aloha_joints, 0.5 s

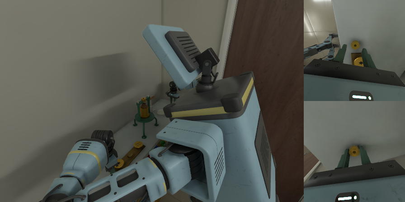R joints 106 56 -94 52 -86 77 -92, 567 -560 16, 1 1 -100, 100 -3 1, 30. L joints 101 71 -86 127 -99 86 137, 388 320 54, 0 0 -100, 99 -15 0, 46. Torso joints 427. Base. Camera -58 530 636, 58 -70 -43, -78 -63 -3
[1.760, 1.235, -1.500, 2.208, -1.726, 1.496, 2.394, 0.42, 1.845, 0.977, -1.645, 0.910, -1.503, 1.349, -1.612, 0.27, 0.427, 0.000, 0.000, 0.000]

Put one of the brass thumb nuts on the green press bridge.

[1.760, 1.236, -1.500, 2.211, -1.726, 1.496, 2.395, 0.42, 1.891, 1.000, -1.639, 0.966, -1.517, 1.398, -1.595, 0.22, 0.427, 0.000, 0.000, 0.000]
